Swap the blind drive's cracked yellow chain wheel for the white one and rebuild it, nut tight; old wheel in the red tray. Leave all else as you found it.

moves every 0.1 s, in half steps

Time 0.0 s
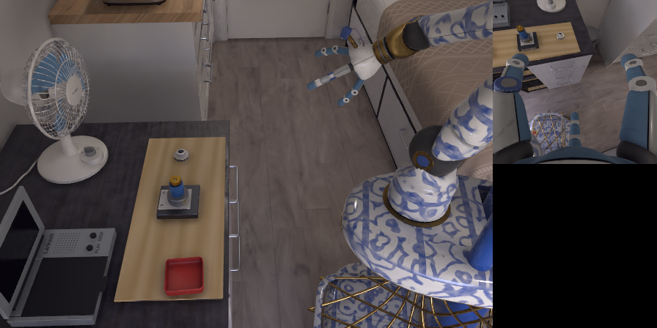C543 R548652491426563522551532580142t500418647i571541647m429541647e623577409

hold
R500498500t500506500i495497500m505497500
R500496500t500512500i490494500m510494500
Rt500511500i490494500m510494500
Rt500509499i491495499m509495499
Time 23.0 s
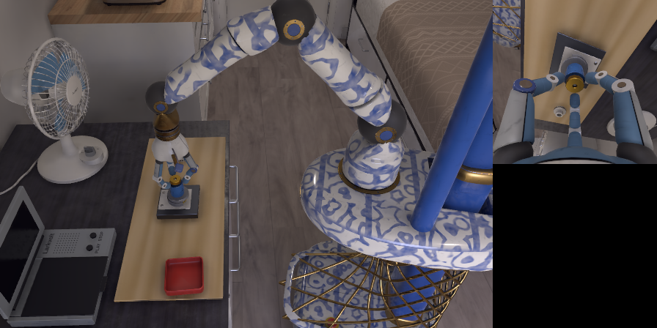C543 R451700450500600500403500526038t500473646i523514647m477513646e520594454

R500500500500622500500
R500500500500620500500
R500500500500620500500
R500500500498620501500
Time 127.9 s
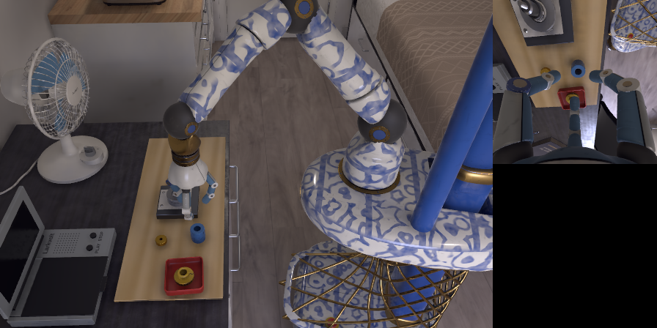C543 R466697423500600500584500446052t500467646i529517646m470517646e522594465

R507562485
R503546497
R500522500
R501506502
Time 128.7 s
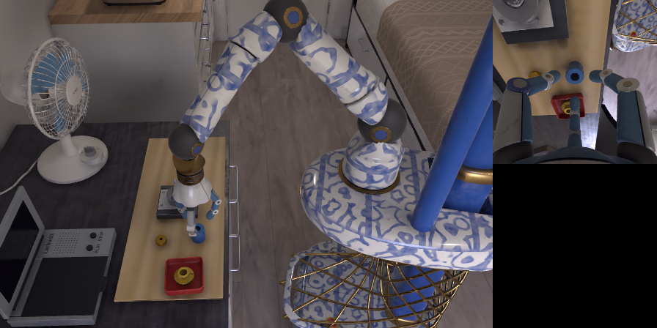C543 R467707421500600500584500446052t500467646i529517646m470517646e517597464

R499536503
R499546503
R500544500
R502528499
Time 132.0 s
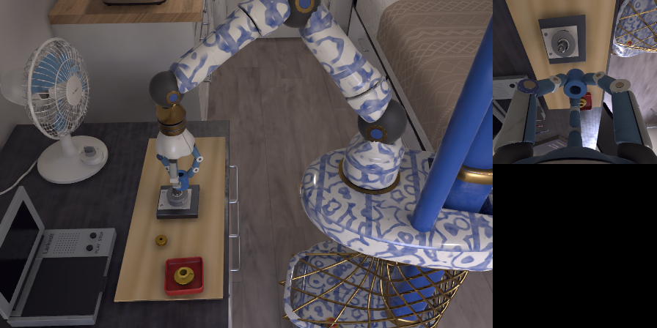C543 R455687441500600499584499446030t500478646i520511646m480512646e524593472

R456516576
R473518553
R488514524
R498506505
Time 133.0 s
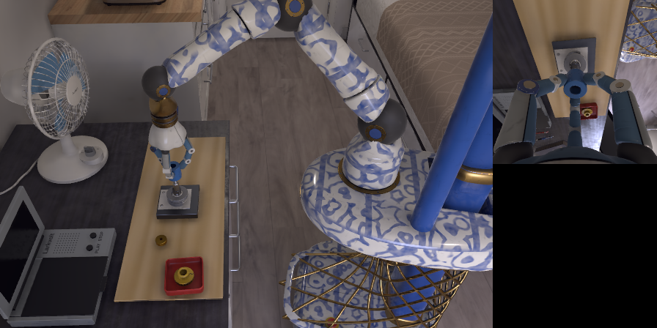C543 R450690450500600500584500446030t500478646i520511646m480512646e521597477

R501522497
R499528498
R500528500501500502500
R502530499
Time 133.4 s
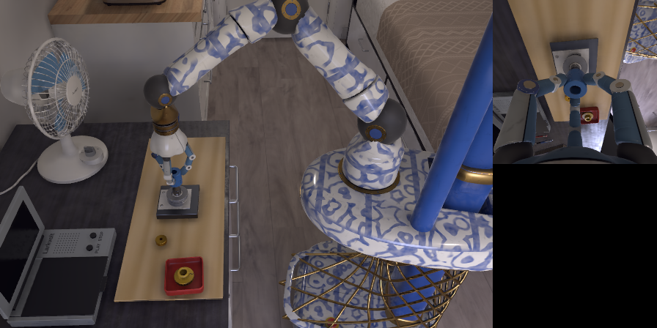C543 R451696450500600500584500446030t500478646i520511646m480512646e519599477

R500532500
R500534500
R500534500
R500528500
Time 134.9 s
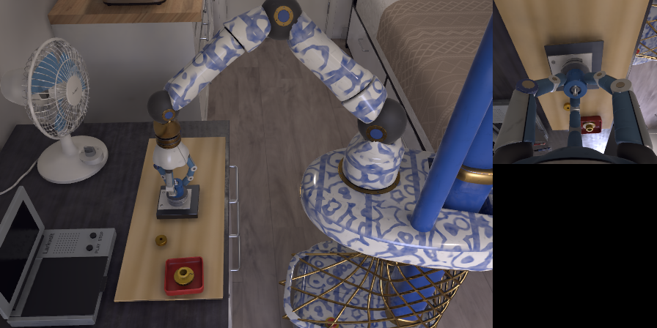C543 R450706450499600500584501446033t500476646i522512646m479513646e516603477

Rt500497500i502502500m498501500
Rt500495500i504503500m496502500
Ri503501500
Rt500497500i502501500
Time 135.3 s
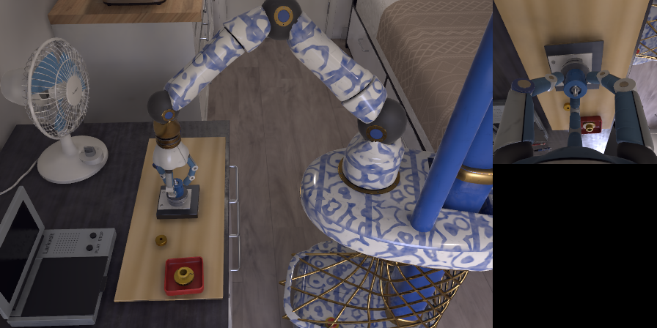C543 R450706450499600500584501446042t500471646i526515646m475515646e516603477

hold
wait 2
R500490500
R500478500
R501460497
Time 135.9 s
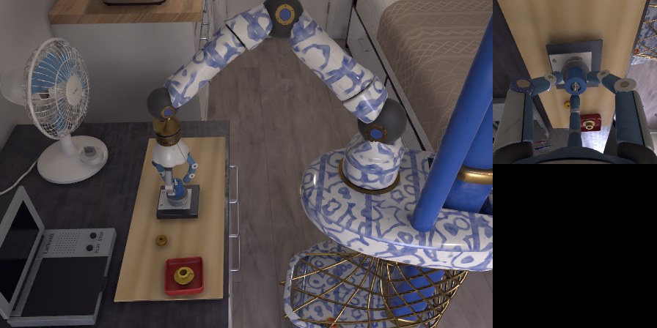C543 R451703450499600500584501446043t500470646i526515646m475515646e517602477

R499440492
R493440471e507488489
R485458439
R480480413
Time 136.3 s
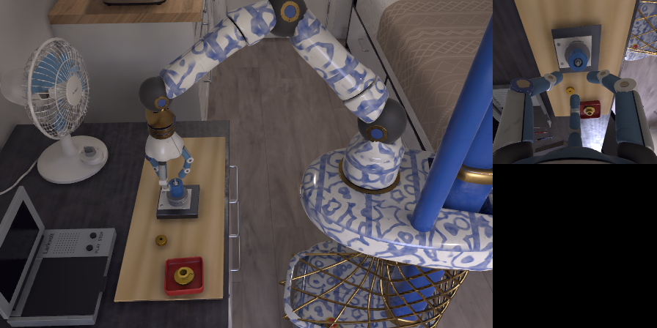C543 R449693444499600500584501446043t500470646i526515646m475515646e518599474

R479492401
R480506403
R480522409
R483542427
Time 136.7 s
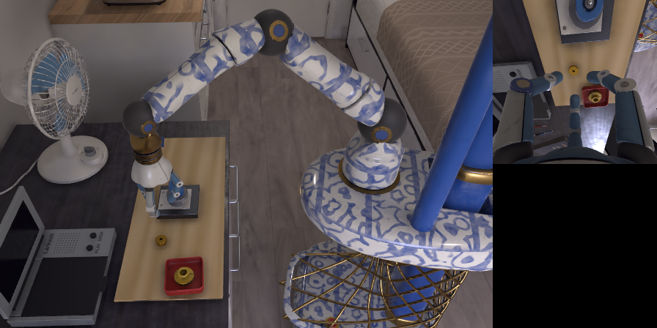C543 R444695422500600501584500446043t500470646i526515646m475515646e511605463

R489562455
R495570481
R498564494
R499544498
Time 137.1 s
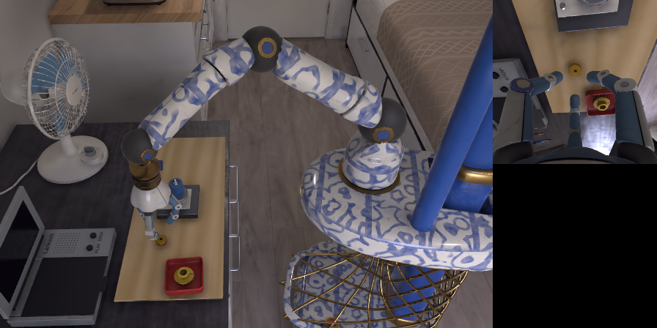C543 R443708417500600500584500446043t500470646i526515646m475515646e505612459

R501522502
hold
hold
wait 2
R500512500499500498500
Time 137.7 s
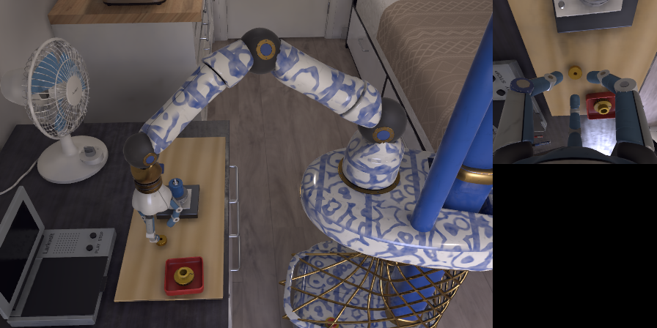C543 R443710418499600500584501446043t500470646i526515646m475515646e505613459

R499524498
R499538498
R500544500
R501542502
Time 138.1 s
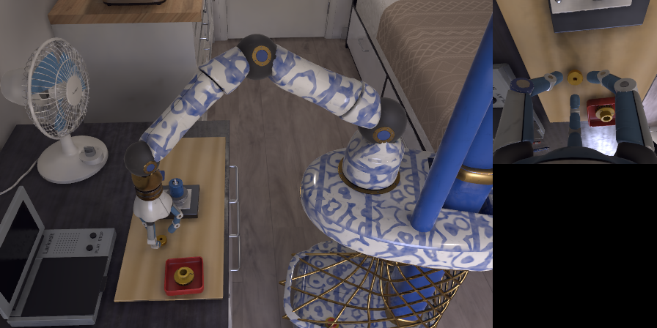C543 R443717417500600500584500446043t500470646i526515646m475515646e503617458

R500532500
R502518499
R500508500
hold
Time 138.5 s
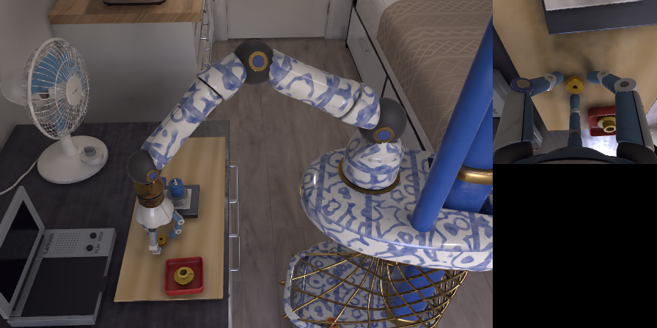C543 R443722417500600500584500446043t500470646i526515646m475515646e501619458

hold
hold
Rt500504500i497498500m504498500
hold
Rt500504500i497498500m504498500
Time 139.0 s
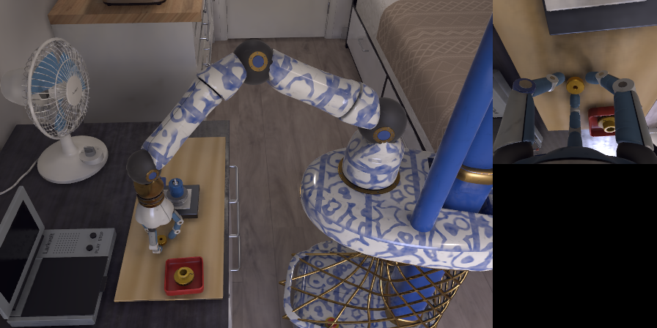C543 R443722418500600500584500446037t500474646i524513646m478513646e501619458

Rt500504500i497498500m504497500
Rt500504500i497498500m504497500
Rt500504500i497498500m504497500
Rt500504500i496498500m504498500
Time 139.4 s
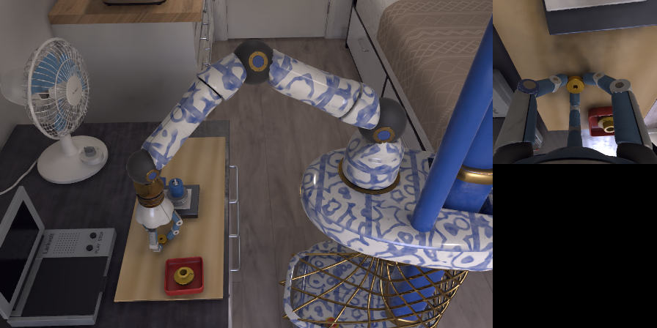C543 R443722418500600500584500446028t500479646i520511646m482510647e501619458

Rt500504500m505498500
Rt500499500i500501500m501500499
Rt500503498i496498498m505497497
Rt500506497i492495496m509495495
Rt500509497i489494495m511493495
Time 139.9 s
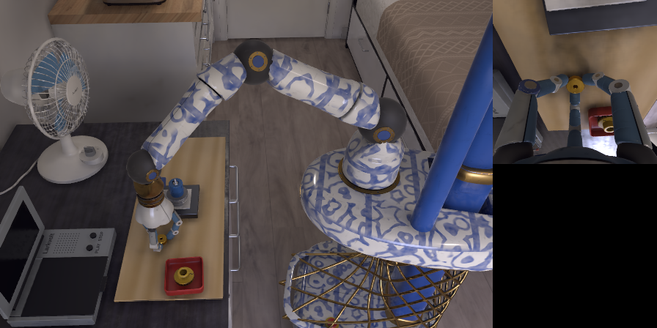C543 R443722418500600500584500446025t500480646i519511646m483510646e501619458

R500490500t500508497
R500476500
R500454500500494500500
R501432502500482500500
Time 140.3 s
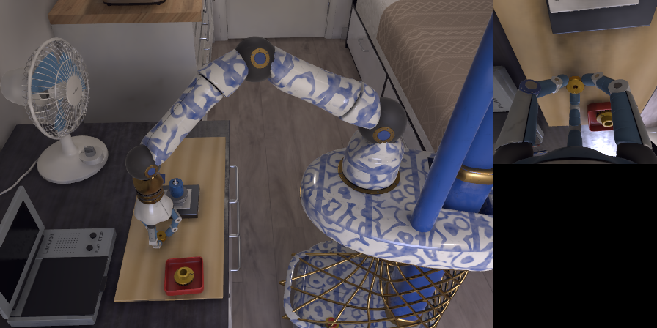C543 R443717417500600500585500447024t500480646i518510646m483509646e503617458

R504414511500474500500
R507404523500470500500
R509410541500470500500
R514424565500470500500
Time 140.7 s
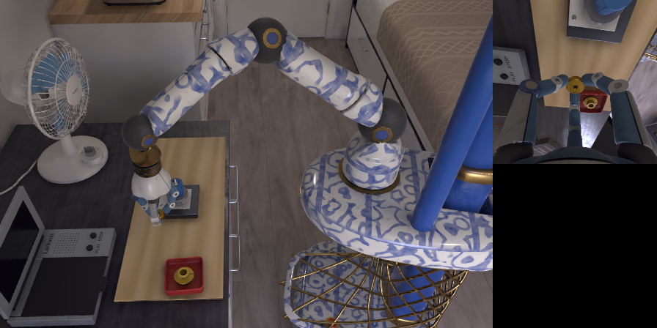C543 R444699422500600500594500465024t500480646i518510646m483509646e509608463

R521448588502470499500
R525474604502470499500e539476569
R524494602499478498500e534486568
R520502591499488498500
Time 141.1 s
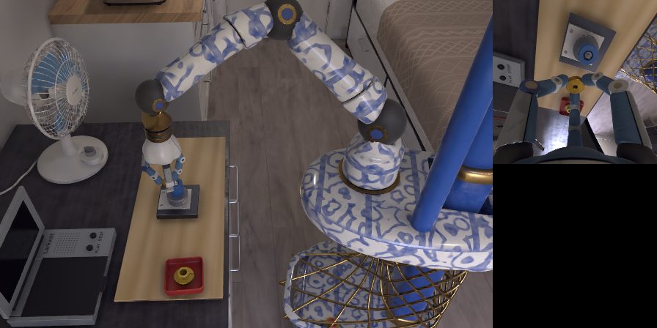C543 R449692442500600500599500485024t500480646i518510646m483509646e517602477

R513504563
R507506529
R500506506
R500504500
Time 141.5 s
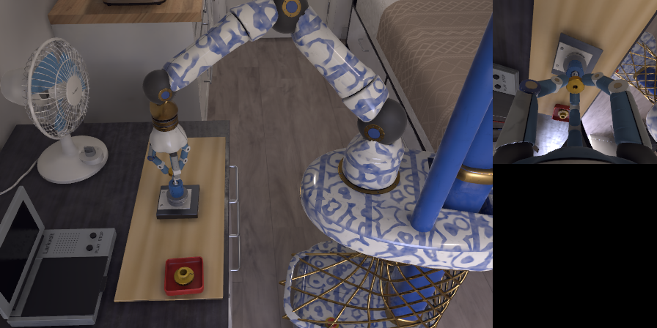C543 R451693450500600500599500487024t500480646i518510646m483509646e520601481

hold
hold
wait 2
R501510497
R501520497
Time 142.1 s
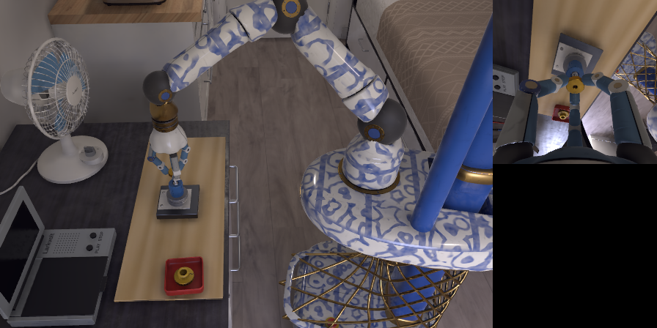C543 R451694450500600500599500486024t500480646i518510646m483509646e519601481

R501522497
R502520499
R500518500
R500516500
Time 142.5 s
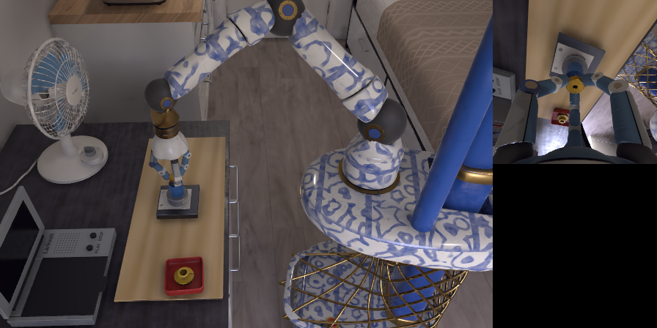C543 R451698450500600500599500486024t500480646i518510646m483509646e518603481

R500510500
hold
hold
R500500500500528500500
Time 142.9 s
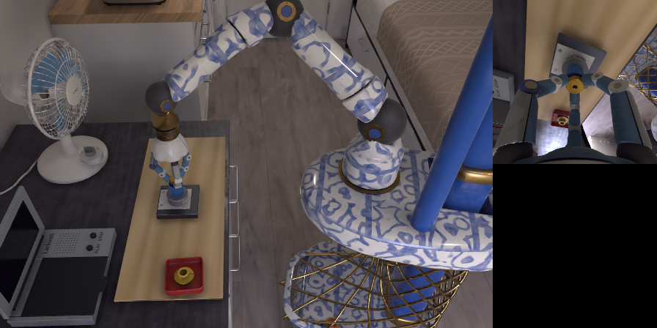C543 R451700450500600500599500486024t500480646i518510646m483509646e517603481

R500500500500558500500
R500500500500590500500
R502500499500612500500
R502500499500622500500
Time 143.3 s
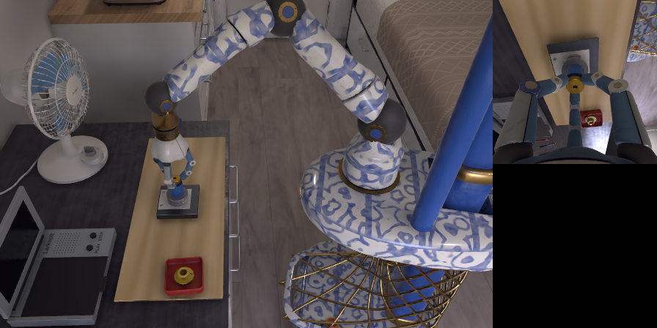C543 R451700450500600500575500434024t500480646i519509646m483509646e518600476

R502500499500624500500
R500500500497624499500i491497497
R500500500497624499500
R500502500500624500500
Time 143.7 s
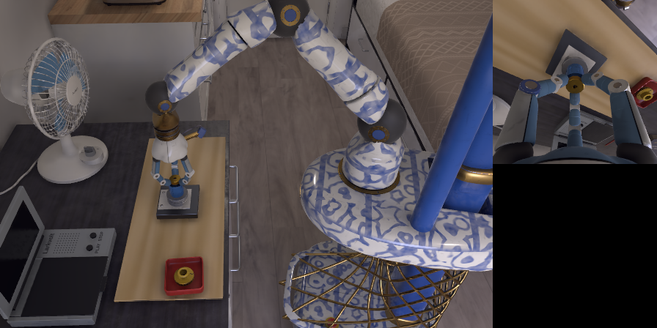C543 R451700450500600500496500400024t500480646i519510646m483509646e519597469

R501502497500626500500
R501500497499626498500
R501502497497624499500
R501502497500624500500
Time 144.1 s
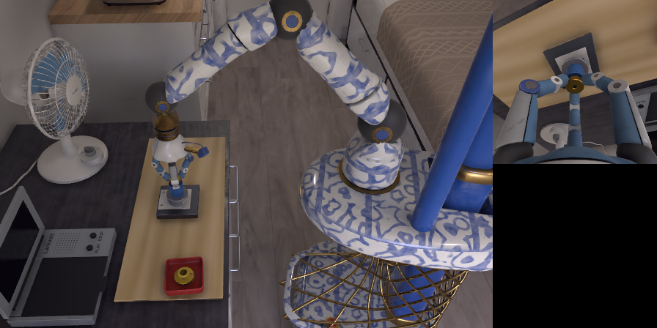C543 R451700450500600500419500441024t500480646i518510646m483509646e519595462

R501502497500624500500
R499502498500624500500
R499502498498624501500
R499502498498624501500
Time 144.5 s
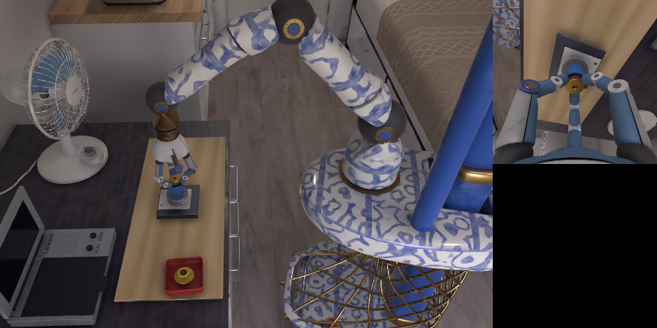C543 R451700450500600500404500526024t500480646i518510646m483509646e520594455

R499502498497624499500
R499502498499624498500
R499502498500626500500
R499502498500626500500
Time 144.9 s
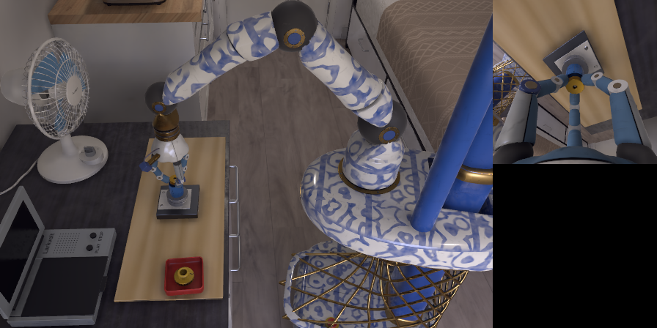C543 R451700450500600500460500592024t500481646i518510646m483510646e520594448

R500502500500624500500e499502475
R500502500500624500500
R500502500500616500500
R500502500500578500500
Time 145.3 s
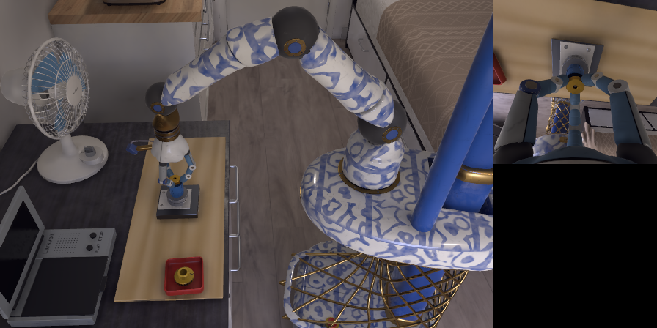C543 R451700450500600500545500589024t500481646i518510646m483510646e520595442

R500502500500536500500
hold
hold
Rt500505498i493497497m508494496
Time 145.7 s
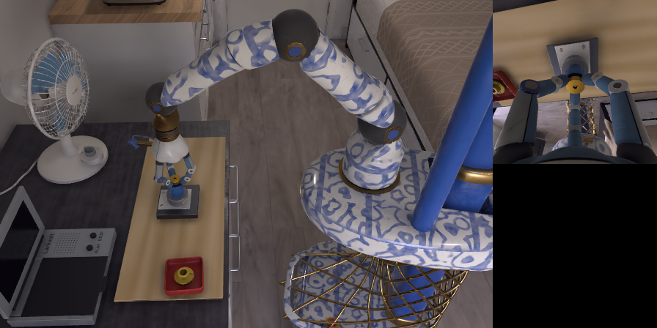C543 R451700450500600500559500581024t500481646i518510646m483510646e520595441

R500502500500496500500t500502499i497499499m503498499
R500502500500488500500t500499500i501500500m499500500
R500502500500478500500t500499500i501501500m499501500
R500502500500456500500t500498500i502501500m498501500
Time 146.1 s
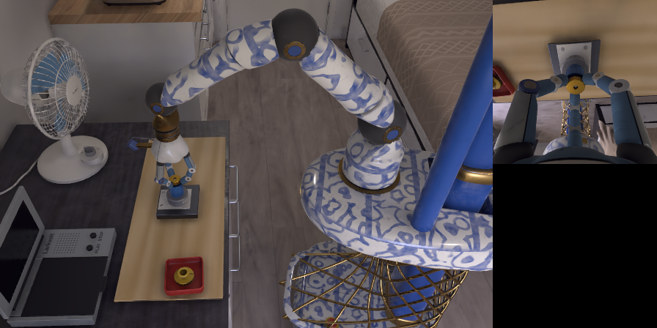C543 R451700449500600500550500587028t500479646i520511646m481511647e520595442

R501500502500434500500t500498500i502501500m498501500
R501498502500410500500t500496500i503502500m497502500
R500498500500392500500i502501500
R500498500500384500500t500497500m497502500
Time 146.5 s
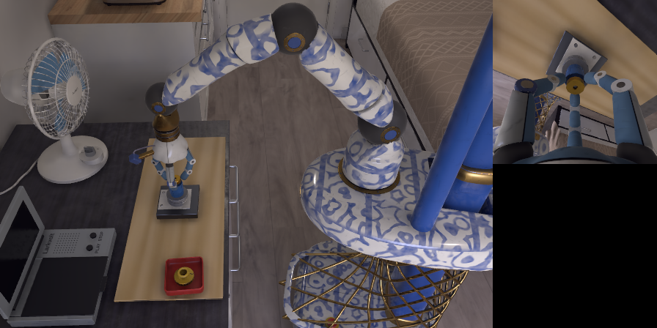C543 R451700450500600500485500599034t500475646i522513646m479512647e520594446

R500498500500384500500i501501500
R501498502500384500500t500499500
R501500502500384500500
R501500502500384500500
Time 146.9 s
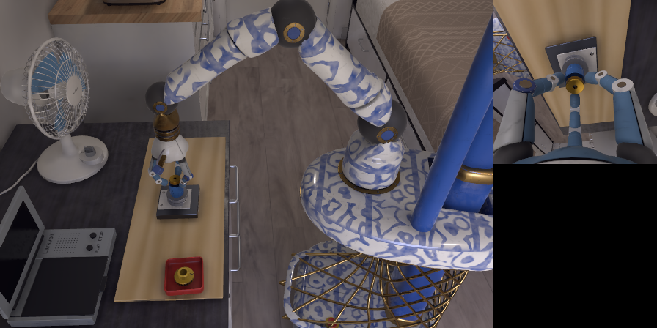C543 R451700450500600500416500555037t500474646i523513646m477513647e520594452

R500500500500386500500t500499501
R498498501500386500500
R498498501500384500500
R500498500501384502500
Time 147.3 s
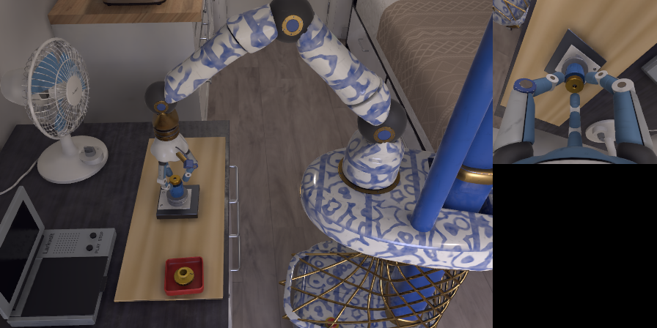C543 R450700450500600500403500475038t500473647i523513646m477513647e519595459

R500500500501384502500
R500498500502384499500
R500498500502384499500
R500498500500384500500
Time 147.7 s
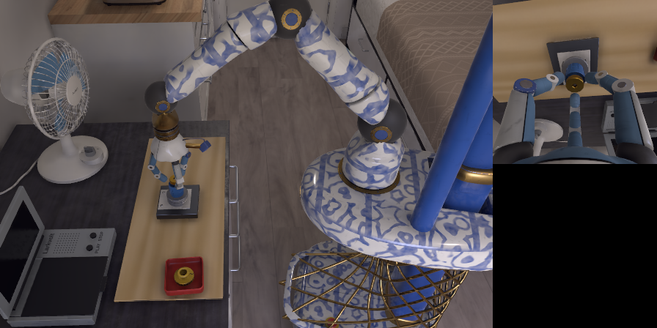C543 R450699450500600500453500411038t500473647i523513646m477513647e519596465

R501500502500384500500
R501500502500384500500
R500500500501384502500
R500500500501384502500
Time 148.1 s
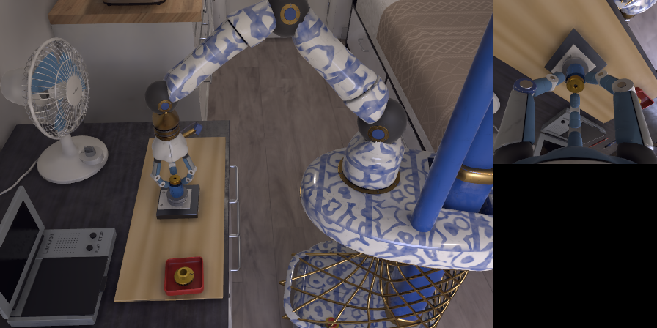C543 R451699450500600500535500406038t500473647i523513646m477513647e519598471

R500500500500392500500e496516536
R500498500500428500500
R500500500500466500500
hold
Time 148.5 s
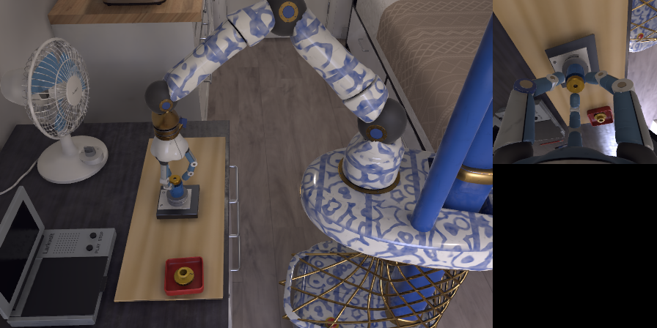C543 R451699450500600500572500431038t500473647i523513646m477513647e518600476

hold
hold
Rt500506500i496498501m505497500
hold
Rt500506500i496498500m505497500
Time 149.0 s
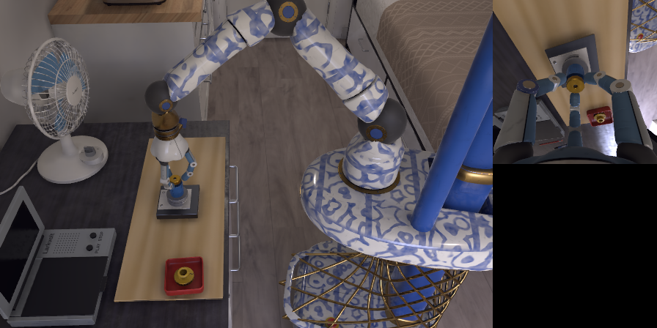C543 R451699450500600500572500430031t500477647i521512647m480512647e518600476

Rt500506500i494497500m505497500
Rt500506500i494497500m501499500
Rt500502499i497498499m503498499
Rt500505497i493496496m508496496
R500500500t500507496i491494495m510494495
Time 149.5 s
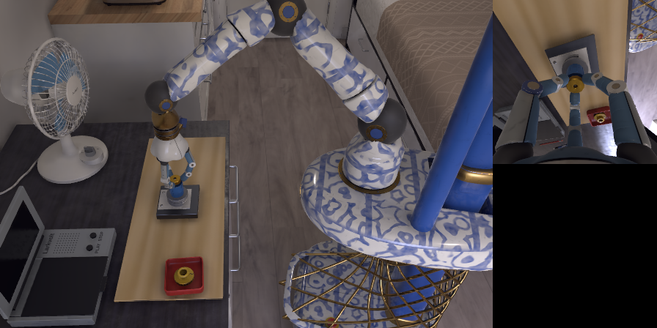C543 R451699450500600500572500430025t500481647i519511648m482511647e518600476

R500500500500514500500
R500498500500540500500i492495496
R500498500500572500500
R500498500500600500500i491495496
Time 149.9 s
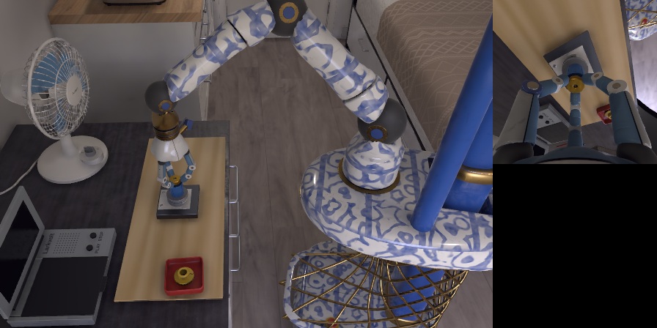C543 R451700450500600500550500413024t500481647i519510647m483511647e518599474

R500498500500616500500t500507497i490495495m509493496
R500498500500622500500t500508496i489495494m510493495
R500500500500624500500t500509496i488494494m510492494
R500498500498624501500
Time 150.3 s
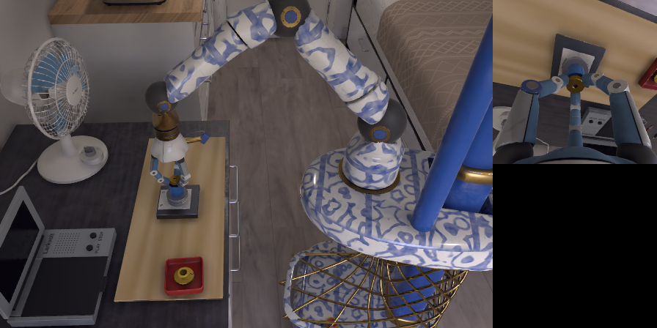C543 R451700450500600500467500406024t500481646i518510646m483511646e519596467

R500498500498622501500m510492495
R500498500500622500500
R500498500499624498500
R500498500498624501500
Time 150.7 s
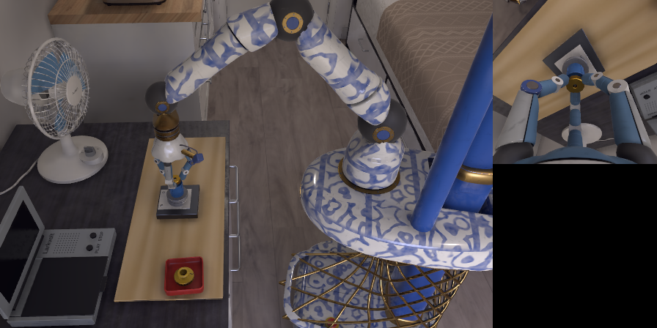C543 R451700450500600500406500466024t500481647i518510646m483510646e519595460

R500500500498624501500
R500500500500622500500
R500500500499622498500
R500500500500622500500
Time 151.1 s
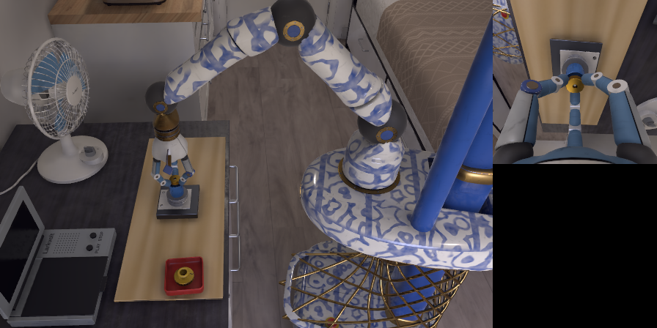C543 R451700450500600500414500551024t500481647i518510646m483510646e520594453

R498500501500624500500
R498500501500624500500
R498500501498624501500
R500500500500624500500
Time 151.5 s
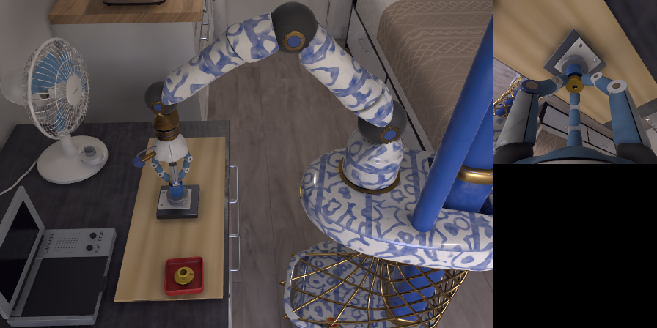C543 R451700450500600500485500599024t500480647i517510646m483510647e520594446

R500500500500622500500e501504474
R500500500500622500500
R500500500500622500500i490495495m510492495
R498500501500624500500
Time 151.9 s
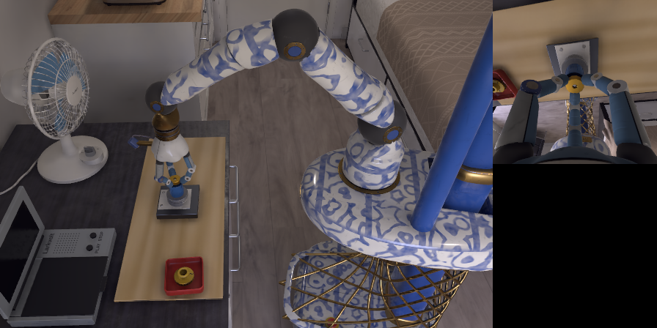C543 R451700450500600500567500574024t500481647i517510646m483510647e520595441

R498500501500600500500
R500500500500554500500
R500500500500518500500
hold
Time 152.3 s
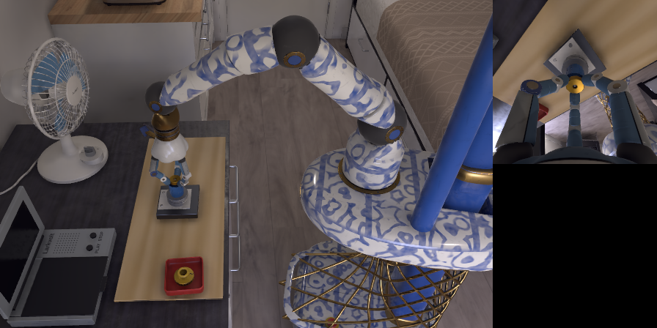C543 R451700450500600499593500536024t500481647i517511646m483510647e520596437

hold
Rt500507497i493495497m508494496
R500500500502496499500t500502499i497498499m503498499
R500500500502490499500t500499500i501500500m499500500
R500500500500480500500t500499500i501501500m499501500
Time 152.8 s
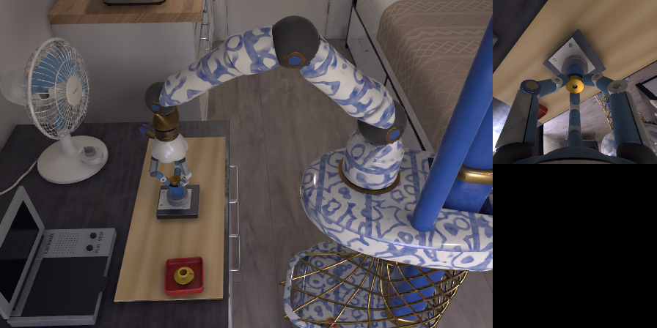C543 R451700450500600500592500539026t500480647i518511647m482510647e520596437

R501500502501458502500t500498500i501501500m499501500
R501500502501434502500t500498500i502501500m498501500
R500498500500408500500t500494500i505502500m495503500
R500500500500390500500t500494500i504501500m496503500
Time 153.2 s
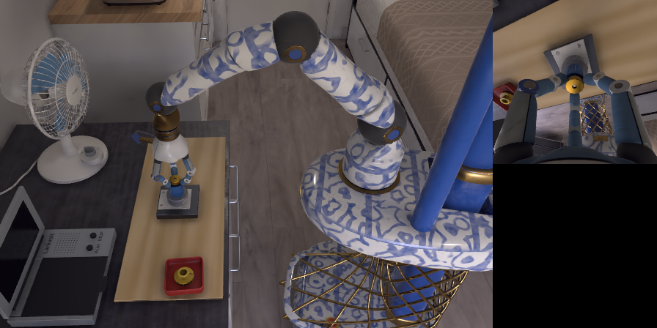C543 R451700450500600500566500575032t500476647i521513647m479512647e520595440

R500500500500382500500t500496500
R500498500500380500500t500499500
R501498502500380500500
R501500502500378500500
